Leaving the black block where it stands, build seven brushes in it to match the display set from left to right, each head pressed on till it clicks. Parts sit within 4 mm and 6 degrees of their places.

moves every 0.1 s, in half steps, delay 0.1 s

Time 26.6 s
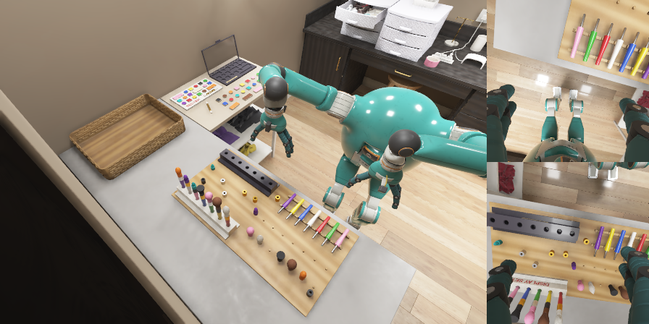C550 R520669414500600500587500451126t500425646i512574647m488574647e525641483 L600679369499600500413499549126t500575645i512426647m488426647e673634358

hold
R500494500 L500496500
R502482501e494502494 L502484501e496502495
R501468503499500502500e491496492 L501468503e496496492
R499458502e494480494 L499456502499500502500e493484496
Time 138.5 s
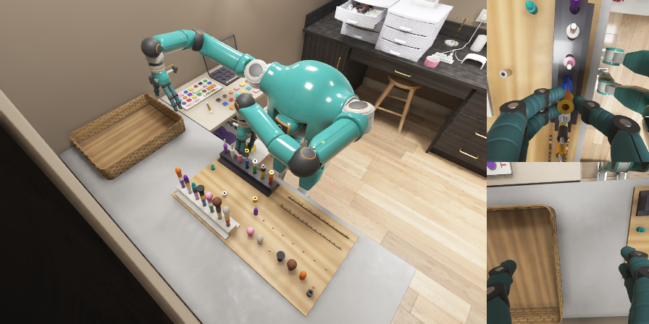C550 R411671484500600500575500433126t500425646i512574647m488574647e441635549 L497697434501600497564502577009t500514645i512488646m488487647e540648376

L502520501
L503522500
L503524500499500502500
L501524498
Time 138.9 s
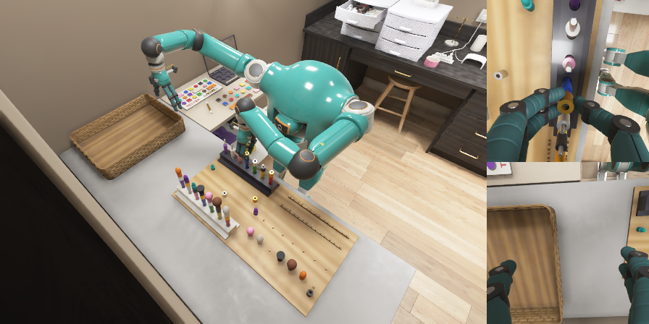C550 R411671484500600500575500433126t500425646i512574647m488574647e441635549 L498702434501600497564502577009t500514645i512488646m488487647e541650376

L500518500
L500510500t500494498i500504499m500505498
Lt500498499i500501499m500502499
L500502500t500501500i500499500m500499500
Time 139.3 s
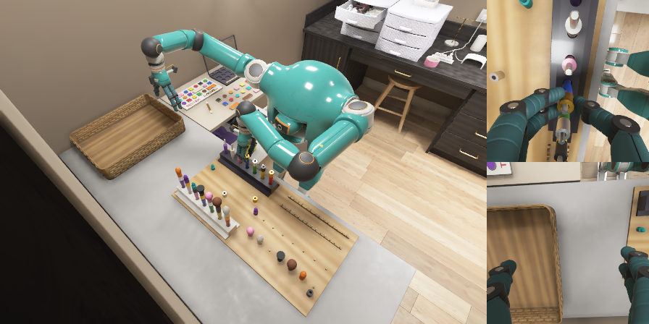C550 R411671484500600500575500433126t500425646i512574647m488574647e441635549 L498705434500600496564503577009t500514645i512488646m488487647e541653375

Lt500502500i500498500m500498500
Lt500503500i500497500m500497500
Lt500504500i500496500m500496500
Lt500505500i500494500m500494500
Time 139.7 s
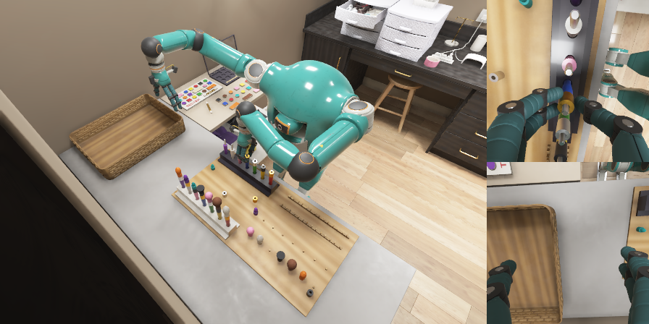C550 R411671484500600500575500433126t500425646i512574647m488574647e441635549 L498705434500600496564503577015t500517645i512486646m488484647e541653375

Lm500496500
L500492500
L501462496t500501500i500498500e505470497
L507438482i500499500
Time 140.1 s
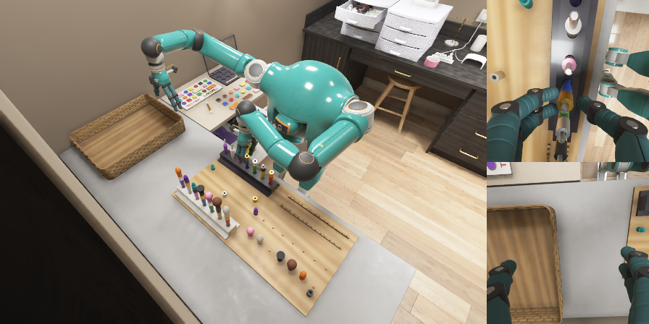C550 R411671484500600500575500433126t500425646i512574647m488574647e441635549 L498704434500600496564503577024t500521645i512480646m488480647e541652375

L521444450
L534466419
L541488401
L542506400503498500500
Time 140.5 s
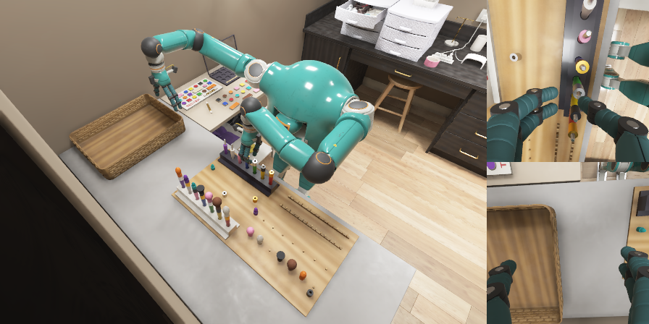C550 R411671484500600500575500433126t500425646i512574647m488574647e441635549 L503693421500600496564503577024t500521645i512480646m488480647e549646369

L542516400
L541518401
L541520401
L541522401500498500500
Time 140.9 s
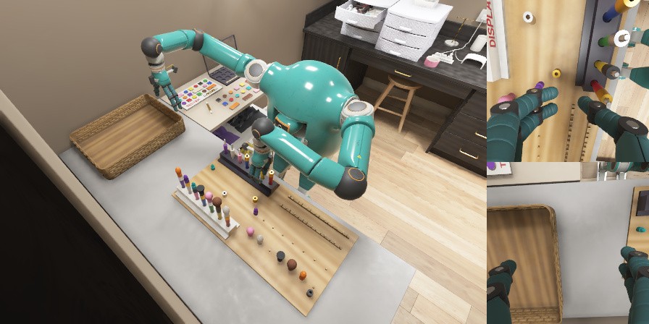C550 R411671484500600500575500433126t500425646i512574647m488574647e441635549 L512697398500600498563502578024t500521645i512480646m488480647e569649357

L539520400
L539520400
L542520400
L541520401500498500500e571496496
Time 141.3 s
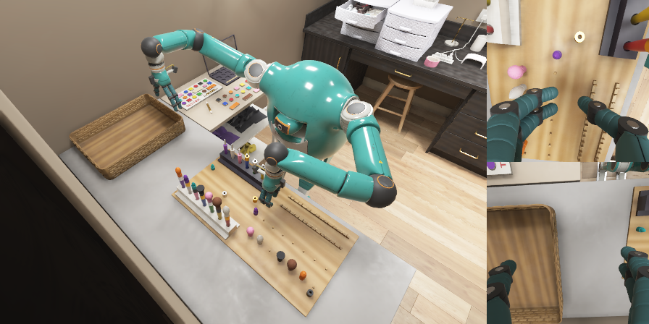C550 R411671484500600500575500433126t500425646i512574647m488574647e441635549 L519701379499600498562502578024t500521645i512480646m488480647e589652352

L541520401
L541522401
L541520401500500500500
L541520401
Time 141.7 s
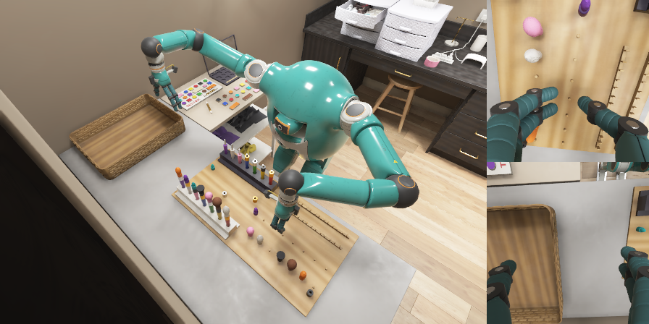C550 R411670484500600500575500433126t500425646i512574647m488574647e441635549 L530706354499600498561502579024t500521645i512480646m488480647e603652352

L539520400500498500500
L540522398
L541522401500500500500
L541522401500500500500
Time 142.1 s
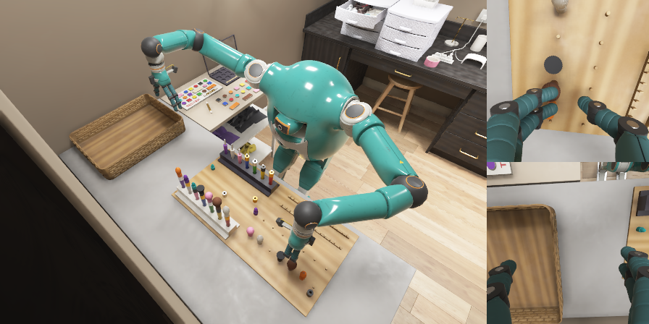C550 R411671484500600500575500433126t500425646i512574647m488574647e441635549 L539710331500600499561501579024t500521645i512480646m488480647e610653353

L539526403500498500500
L536532410
L529538431
L519540456
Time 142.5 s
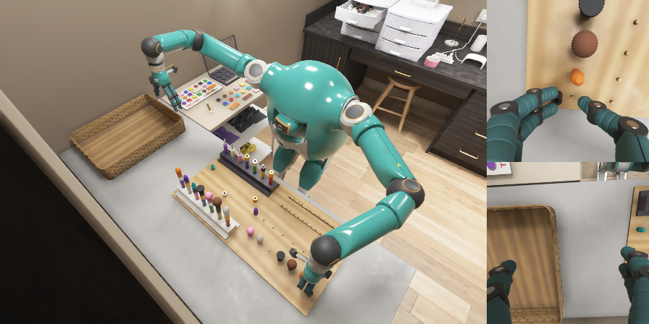C550 R411671484500600500575500433126t500425646i512574647m488574647e441635549 L547717311499600500560500580024t500521645i512480646m488480647e610656353

L509526479
hold
hold
hold
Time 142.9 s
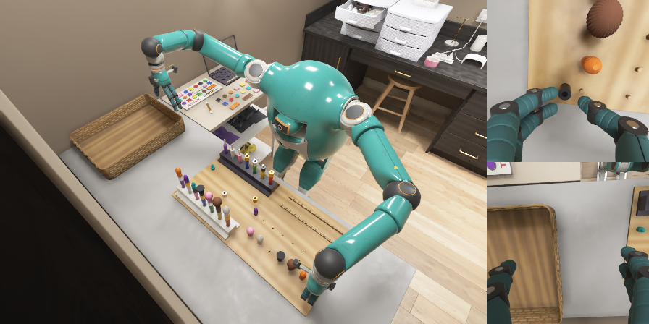C550 R411671484500600500575500433126t500425646i512574647m488574647e441635549 L548721307499600500560501580024t500521645i512480646m488480647e608659352

L497516497
L497534497502500501500
L498536499
L498526499t500496500i500504500m500504500
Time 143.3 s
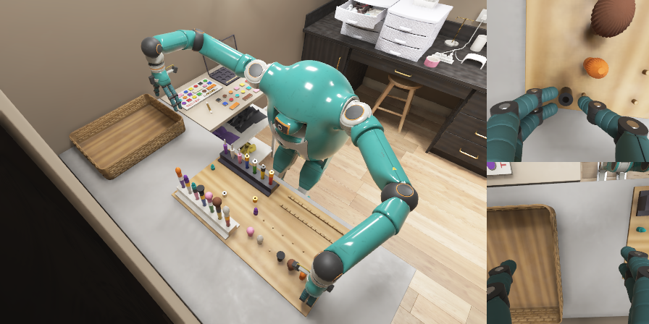C550 R411671484500600500575500433126t500425646i512574647m488574647e441635549 L548726306499600500560500580024t500521645i512480646m488480647e607661352

L500514500t500495500m500505500
L500508500i500505500m500505500
Lt500496500i500505500m500505500
Lt500496500i500505500m500505500
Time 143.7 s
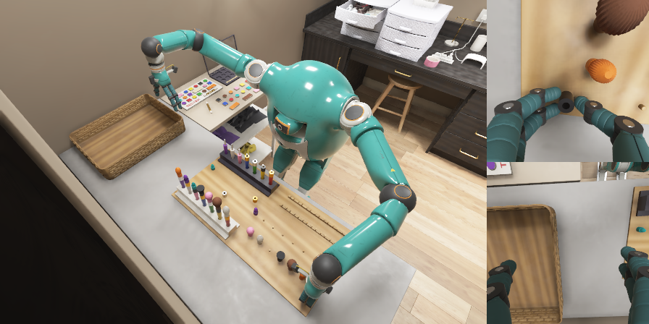C550 R411671484500600500575500433126t500425646i512574647m488574647e441635549 L548729306499600500560500580015t500516645i512484646m488484647e607663352

Lt500498500i500505500m500506500
Li500501500m500501500
L500498500t500496498i500502499m500503498
L500488500t500492497i500504498m500505497
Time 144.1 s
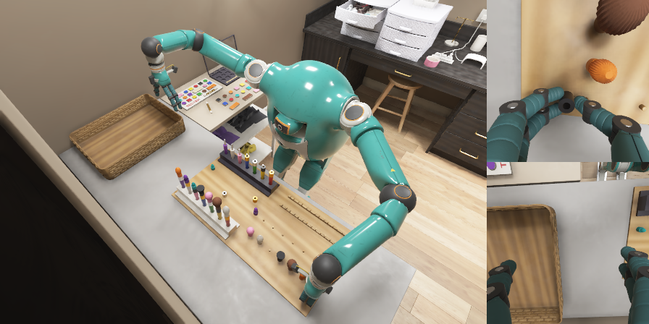C550 R411671484500600500575500433126t500425646i512574647m488574647e441635549 L548729306499600500560501580011t500515646i512487647m488487647e607663352

L500470500t500491496i500506497m500506497
L498444506t500493497i500505498
L492426516t500495499i500504499m500505499
L480426543e512460502
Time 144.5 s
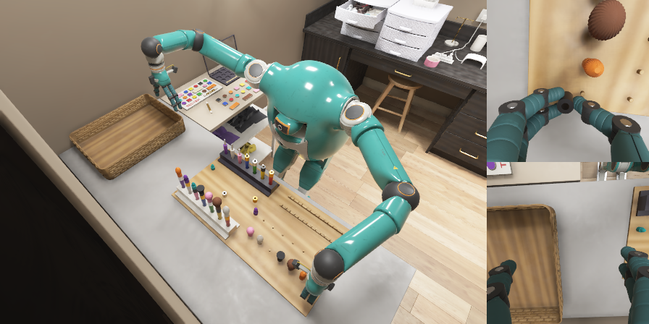C550 R411671484500600500575500433126t500425646i512574647m488574647e441635549 L548720307499600500560501580009t500513645i512488646m488487646e608660352

L468438573500502500500
L461454590t500495498m500505498
L458468595500502500500
L456478596t500493497m500506498
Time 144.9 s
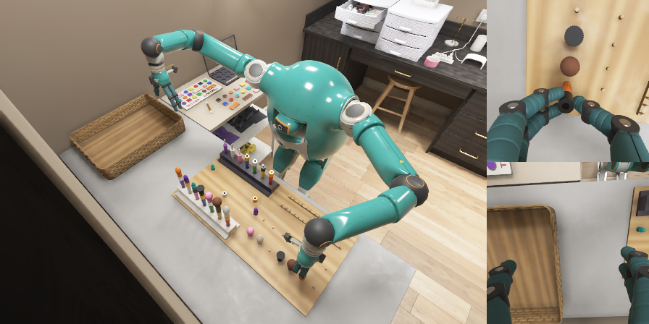C550 R411671484500600500575500433126t500425646i512574647m488574647e441635549 L541708324499600499561501579009t500514645i512488646m488487647e610653353

L455482598502502501500i500505498
L457484599
L455484601502502501500t500493497m500507497
L455484601
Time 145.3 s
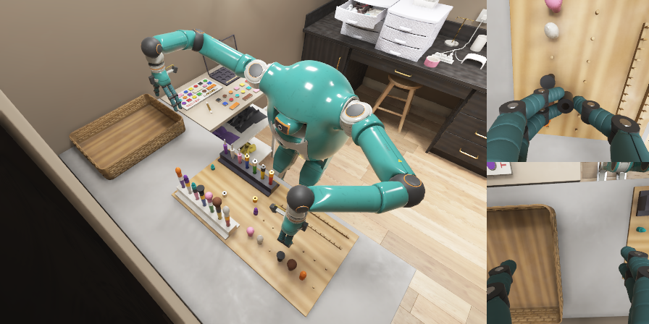C550 R411671484500600500575500433126t500425646i512574647m488574647e441635549 L531704346498600499562502578009t500514645i512488646m488487647e607652352

L455482598500502500500e450494497
L455484598e440492500
L455484598503502500500
L457484599503502500500
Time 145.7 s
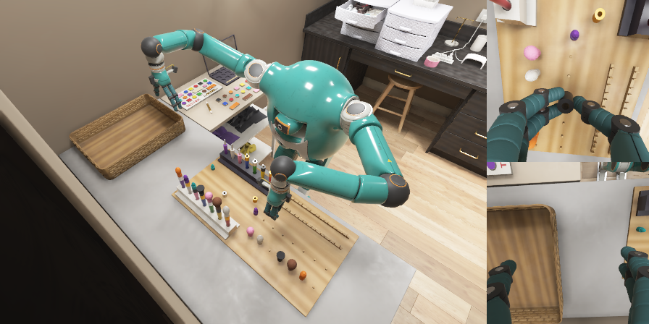C550 R411670484500600500575500433126t500425646i512574647m488574647e441635549 L521700368498600499563502578009t500514645i512488646m488488647e597651352

L457484599500502500500
L457484599
L457484599502502501500
L454484599502502501500
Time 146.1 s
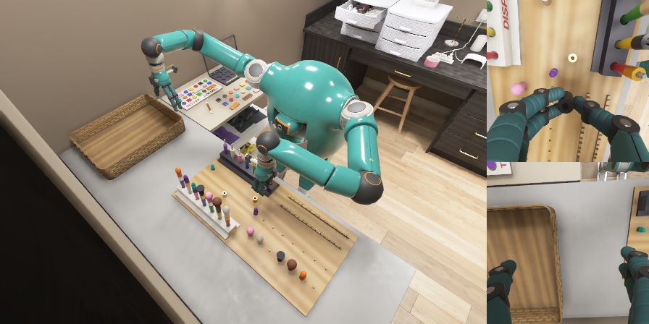C550 R411671484500600500575500433126t500425646i512574647m488574647e441635549 L512696390498600499564502577009t500514645i512488646m488488647e580650354

L455484598e412482534
L455482598500502500500
L457482599
L457486599502502501500
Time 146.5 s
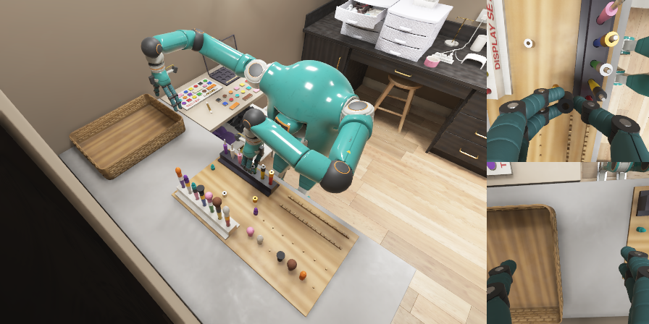C550 R411671484500600500575500433126t500425646i512574647m488574647e441635549 L502692412498600499565502576009t500514645i512488646m488488647e560647362

L457488599500502503500
L456492596500502503500
L460500589
L470516564500502500500
